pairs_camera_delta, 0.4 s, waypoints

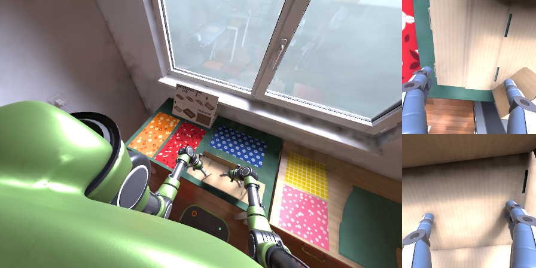R 217 335 974, 0 56 83, 89 37 -26, 126, tips 0 -76 146, 12 74 147, -12 74 147. L -30 269 988, -1 56 83, 89 38 -25, 126, tips 0 74 146, 12 -74 147, -12 -74 147. Base. Camera 1010, 0 -56 -83

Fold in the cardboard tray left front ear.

R: position x=+0 y=+4 z=+4 rotation rx=+0.0 ry=-0.2 rz=+0.1 grip=-8 thumb thumb_x=+0 thumb_y=+2 thumb_z=+0 index index_x=+0 index_y=-3 index_z=+1 middle middle_x=+0 middle_y=-6 middle_z=+1 | L: position x=+17 y=+21 z=-14 rotation rx=+0.0 ry=+0.2 rz=-0.1 grip=-1 thumb thumb_x=+0 thumb_y=+1 thumb_z=-1 index index_x=+0 index_y=+1 index_z=+0 middle middle_x=+0 middle_y=+1 middle_z=+0 | base forward=+0 left=+0 turn_left=+0.0
